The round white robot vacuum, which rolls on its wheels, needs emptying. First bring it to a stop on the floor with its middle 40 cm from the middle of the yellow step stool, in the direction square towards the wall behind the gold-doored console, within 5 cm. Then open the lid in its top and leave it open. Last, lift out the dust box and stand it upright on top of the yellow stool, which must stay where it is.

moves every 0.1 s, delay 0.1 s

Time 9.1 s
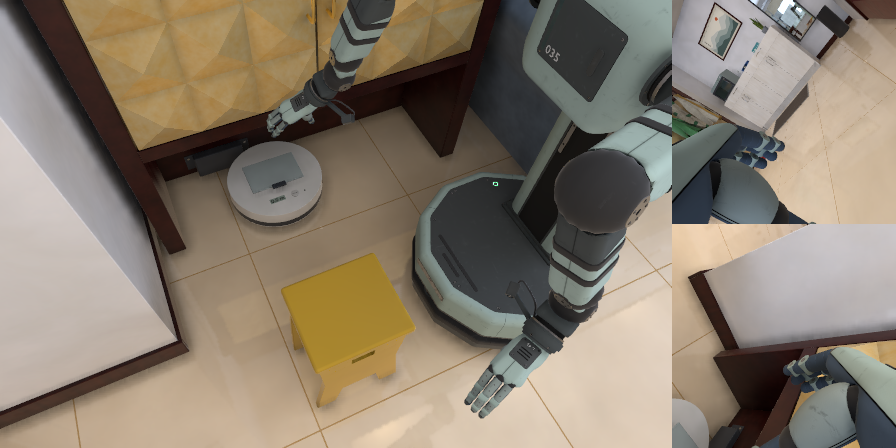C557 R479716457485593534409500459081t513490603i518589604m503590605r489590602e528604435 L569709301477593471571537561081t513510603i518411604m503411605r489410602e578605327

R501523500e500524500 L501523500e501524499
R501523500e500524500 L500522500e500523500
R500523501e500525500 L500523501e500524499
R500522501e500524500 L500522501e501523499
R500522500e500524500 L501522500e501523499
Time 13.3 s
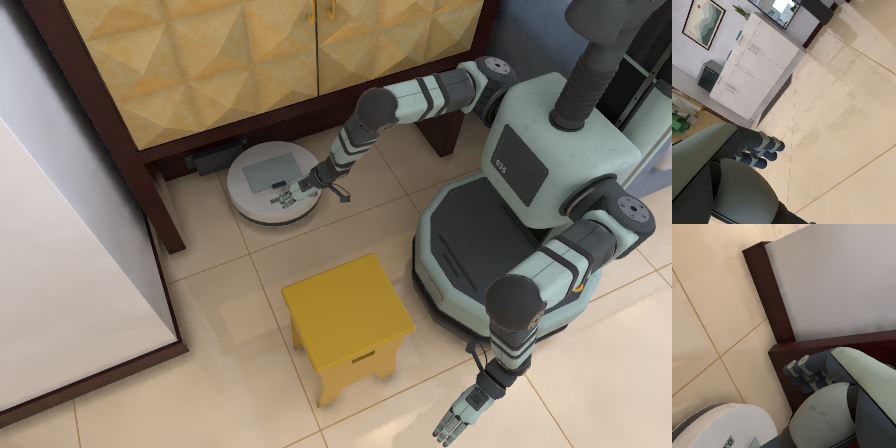C557 R480791457485593534409500459081t513490603i518589604m503590605r489590602e528680435 L569784301477593471571537560081t513510603i518411604m503411605r489410602e578681327

R500522500e500524500 L500522500e500523499
R500521501e500522500 L501520500e501522499
R500522500e500523500 L500522500e501523499
R500522500e500523500 L501522500e500523500
R501522500e500523500 L500522501e500524500
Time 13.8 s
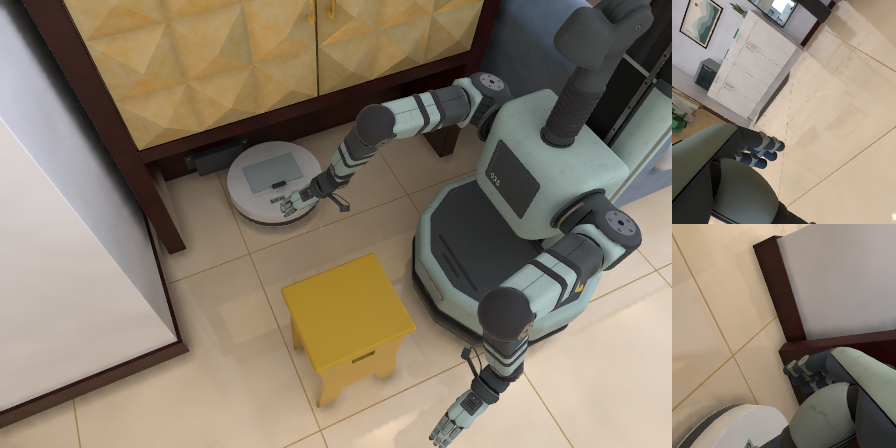C557 R480803457485593534409500459081t513490603i518589604m503590605r489590602e528692435 L569796300477593471571537560081t513510603i518411604m503411605r489410602e578693327

R501521501e500523500 L500521500e500523500
R500522500e500523500 L500522500e500523499
R500520500e500521500 L500520500e500521499
R500518500e500520500 L501518500e500520499
R501517500e500518500 L501517500e500518500
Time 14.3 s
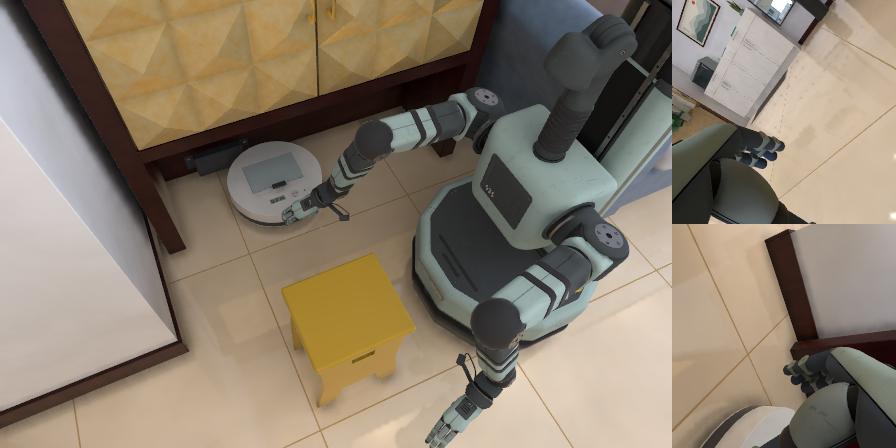C557 R480815457485593534409500459081t513490603i518589604m503590605r489590602e528703435 L569807301476593471571537560081t513510603i518411604m503411605r489410602e578704327

R500514500e501516500 L500514500e499516502
R500509500e501511500 L500509501e499511503
R500503500 Le500505501
hold
hold
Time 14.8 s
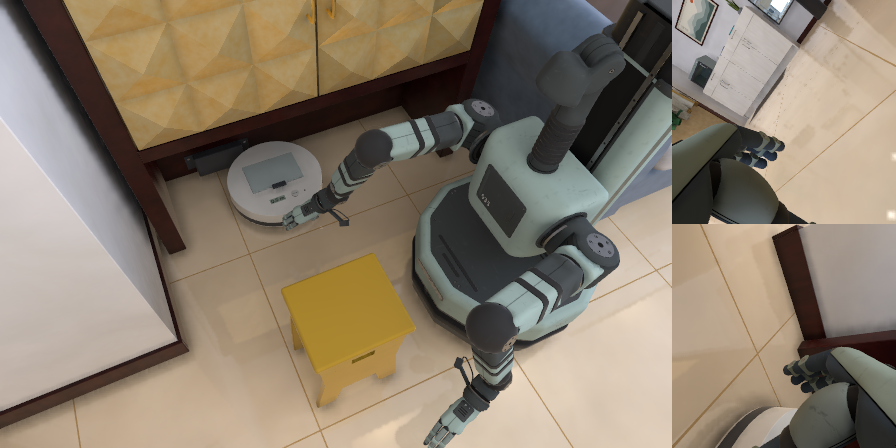C557 R480821457485593534409500459081t513490603i518589604m503590605r489590602e528709435 L569813301476593471571537560081t513510603i518411604m503411605r489410602e577711328

hold
hold
L500500500
Ri499500500m500493500r500498500
Ri497500500m500474495r500479500
Ri496500500m501455478r501453487
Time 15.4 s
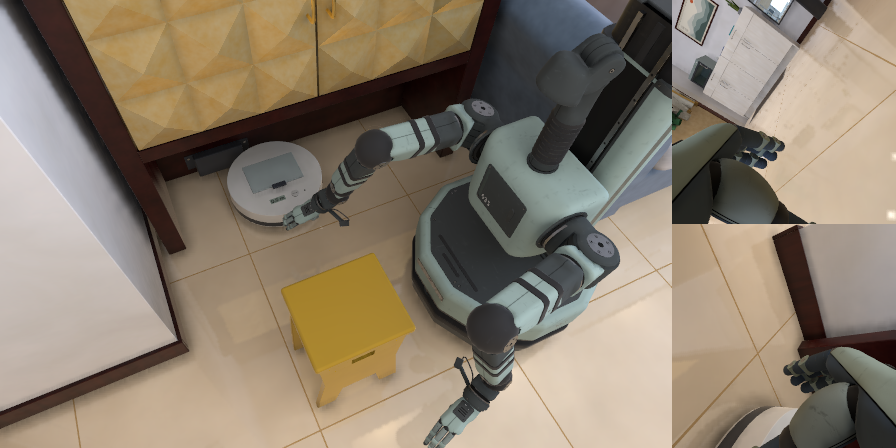C557 R480821457485593534409500459081t513490603i517589604m503586605r489589602e528709435 L569813301477593471571537560081t513510603i518411604m503411605r489410602e577711328

Ri496500500m502455461r502449465
Rm501472463r502465454
Rr501488467
Rr501498484
Rm500500497r500500495
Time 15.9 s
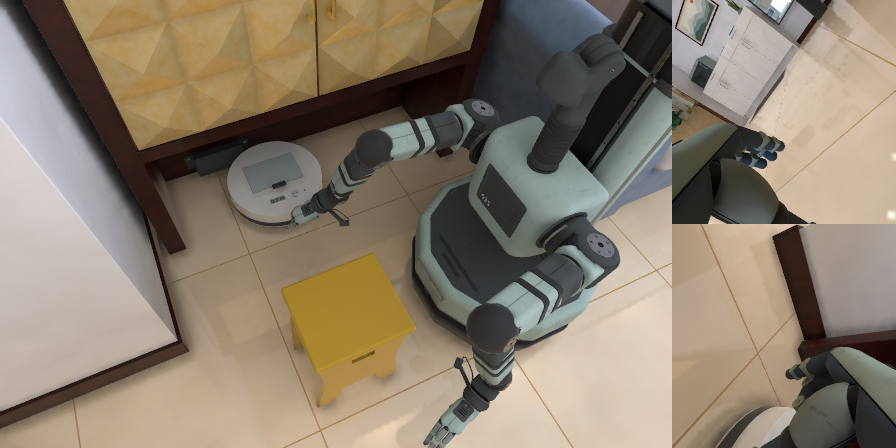C557 R480821457485593534409500459060t513489603i513588604m505537564r491534559e528710435 L569813301477593471571537560081t513510603i518411604m503411605r489410602e577711328

R499500502t500502501i500498501
R496501508t500505501i500495501
R492502517501500500500
R487503528t500505501i500495500
R482504538501501501500i500496500
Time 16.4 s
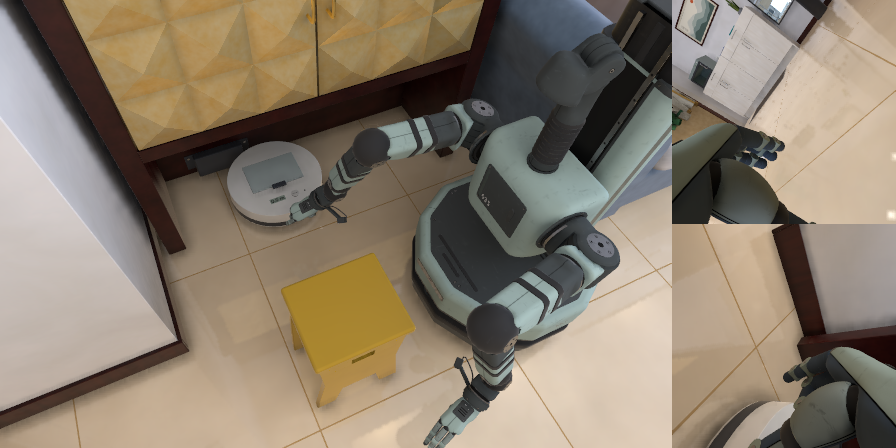C557 R477822464485592535409501459053t513494604i513582605m505537562r491534556e526711439 L569813301477593471571537561081t513510603i518411604m503411605r489410602e577711328

R479505544502501501500
R479506546502500501500
R478505547502500501500t500502500
R478505546502500501500t500502500
R479504544502500501500t500502499
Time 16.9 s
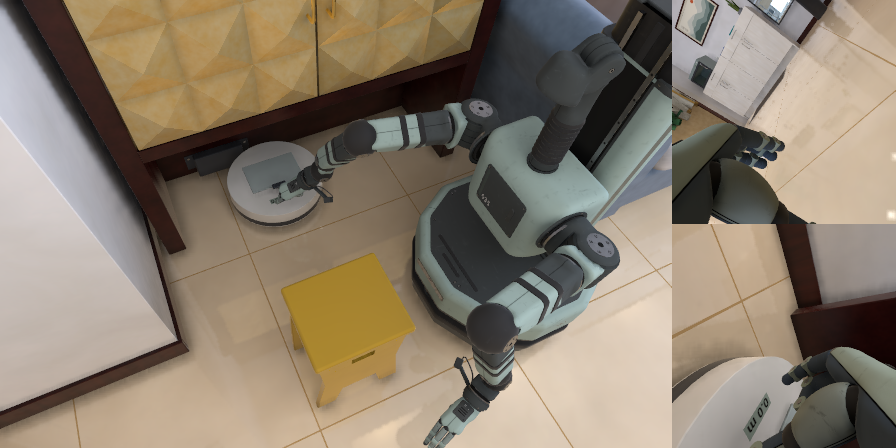C557 R466824485484591538408501460048t513497605i513579605m505537562r491534556e521718451 L569813301477593471571537560081t513510603i518411604m503411605r489410602e577711328

R482504540t500501500i500496500
R486503530501500501500t500508501i500489501m500500498r500500498
R491502519t499500500i500501500m501500500r501500500
R496500509t500499500r500500501
R499499503t500497499m500500501r500500501
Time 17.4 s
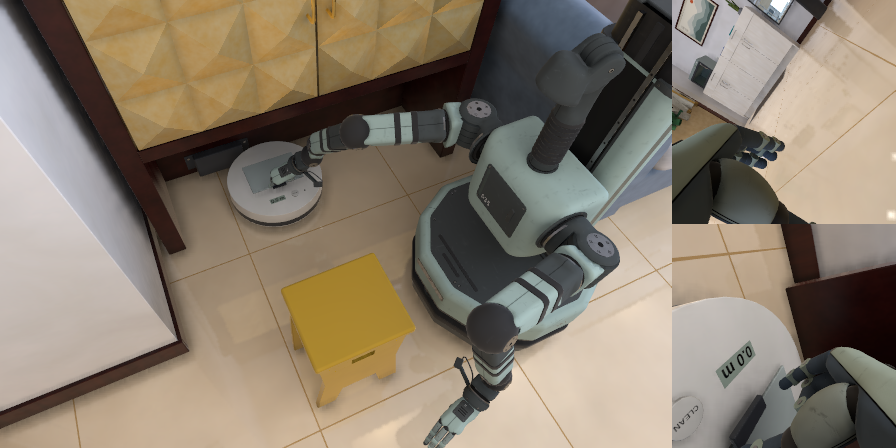C557 R459826501483590540408501460042t513502605i513575606m505537562r492534555e520726464 L569813301477593471571537560081t513510603i518411604m503411605r489410602e577711328

hold
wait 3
R500499499
R499498499
hold
hold
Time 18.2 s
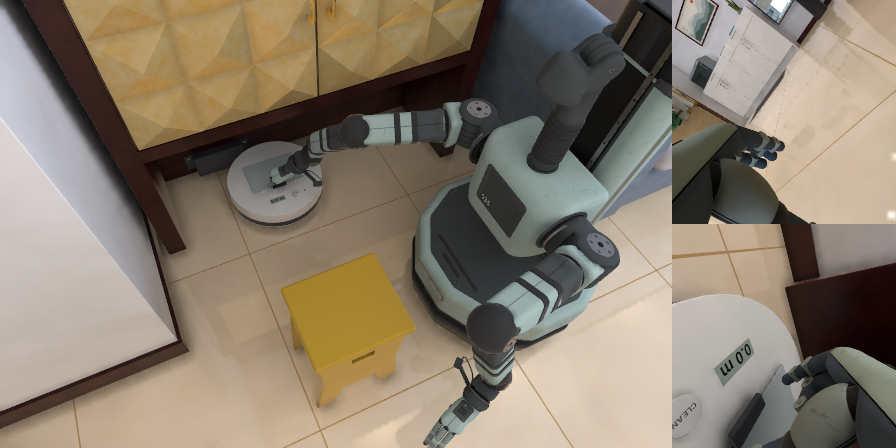C557 R459826501483590540408501460046t513499604i513579605m505537562r492534556e520726464 L569813301477593471571537560081t513510603i518411604m503411605r489410602e578711328

hold
R499504503
R497508506
R497513507
R498514506
R499513504
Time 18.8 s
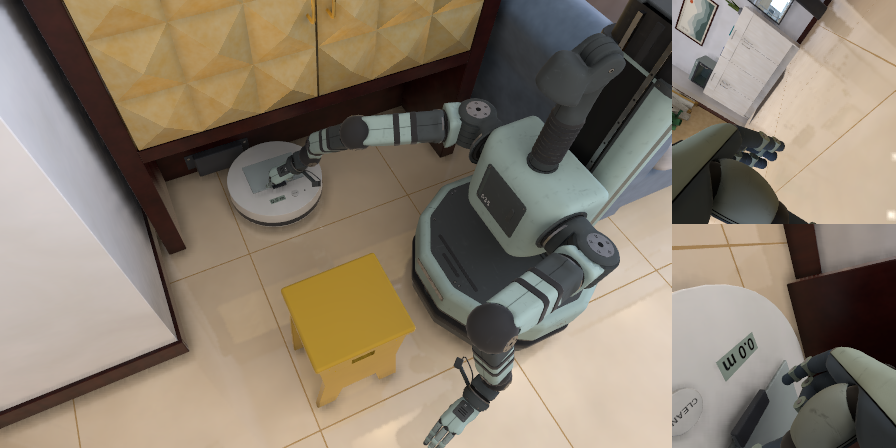C557 R457830503483590540408501460046t513499604i513579605m505537562r492534556e520732467 L569813301477593471571537560081t513510603i518411604m503411605r489410602e578711328

R500509502
R500505499
hold
hold
Rt500502500i500499500
